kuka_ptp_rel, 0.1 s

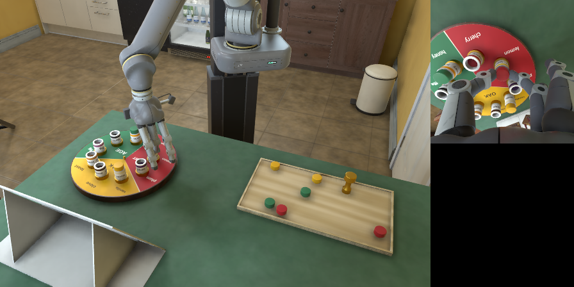R joints 33 38 -18 105 9 46 -97, 439 -389 87, 5 1 -100, 93 36 5, 21, tips 0 -23 174, 30 95 176, 0 22 177, -30 98 176. Torso joints 821. Base. Camera 1351 -338 769, -78 14 -60, 18 98 -1

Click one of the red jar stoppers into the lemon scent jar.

PTP_REL {A1 0.21, A2 0.58, A3 0.23, A4 -0.17, A5 0.31, A6 -0.44, A7 -0.04}
GRIP(6.1)
